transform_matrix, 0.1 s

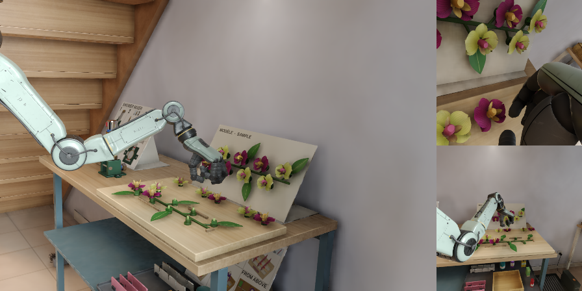R 750 -32 90, -1 0 -100, 86 -51 -1, 10, tips 22 35 129, 24 77 131, 7 52 90, -13 48 79. Camera 424 -1309 481, 26 95 -19, 96 -26 5
matrix: 0.515 0.857 -0.013 0.750 0.857 -0.515 0.001 -0.032 -0.006 -0.012 -1.000 0.090; gripper: 0.010; thumb: 0.022 0.035 0.129; index: 0.024 0.077 0.131; middle: 0.007 0.052 0.090; ring: -0.013 0.048 0.079

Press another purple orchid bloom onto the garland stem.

matrix: 0.512 0.859 0.001 0.769 0.859 -0.512 0.000 -0.034 0.000 0.001 -1.000 0.089; gripper: 0.011; thumb: 0.022 0.036 0.129; ring: -0.013 0.048 0.080
